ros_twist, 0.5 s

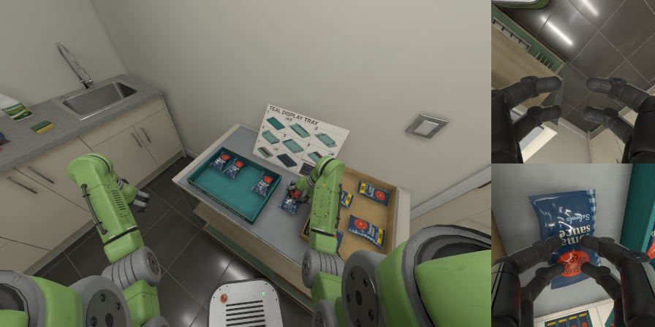R 468 -275 64, 16 19 -97, 61 75 25, 20, tips 18 -19 146, 18 16 145, -18 17 145, -18 -19 146. L 435 394 135, 0 0 -100, 0 100 0, 24, tips 19 20 131, 18 -20 131, -18 -20 131, -18 19 130. Base. Camera 110 -7 744, 65 -6 -76, -9 -100 0

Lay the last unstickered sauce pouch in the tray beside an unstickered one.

right_twist: {linear: {x: -0.008, y: -0.009, z: -0.004}, angular: {x: 0.02, y: -0.02, z: 0.00}}
right_gripper: {position: 0.028}
right_thumb: {thumb_x: 0.000, thumb_y: 0.000, thumb_z: 0.000}
right_index: {index_x: 0.000, index_y: 0.000, index_z: -0.002}
right_middle: {middle_x: 0.000, middle_y: 0.000, middle_z: 0.000}
right_ring: {ring_x: 0.000, ring_y: 0.000, ring_z: 0.000}
left_twist: {linear: {x: 0.000, y: 0.000, z: 0.000}, angular: {x: 0.00, y: 0.00, z: 0.00}}
left_gripper: {position: 0.024}
left_thumb: {thumb_x: 0.000, thumb_y: 0.000, thumb_z: 0.000}
left_index: {index_x: 0.000, index_y: 0.000, index_z: 0.000}
left_middle: {middle_x: 0.000, middle_y: 0.000, middle_z: 0.000}
left_ring: {ring_x: 0.000, ring_y: 0.000, ring_z: 0.000}
cmd_vel: {linear: {x: 0.000, y: 0.000}, angular: {z: 0.000}}
